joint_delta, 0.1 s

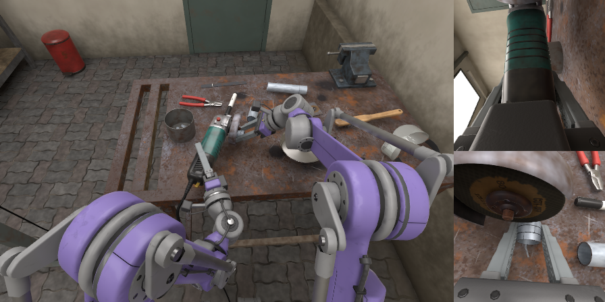R joints 6 29 116 45 72 92, 579 -86 20, 28 64 -72, 94 -34 7, 35. L joints -35 25 161 -102 52 9, 456 48 86, 96 28 2, 2 1 -100, 59. Torso joints 279. Camera 33 -5 665, 59 -4 -80, -7 -100 0

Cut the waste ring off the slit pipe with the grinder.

R500503504498500501490 L501510509488500519491
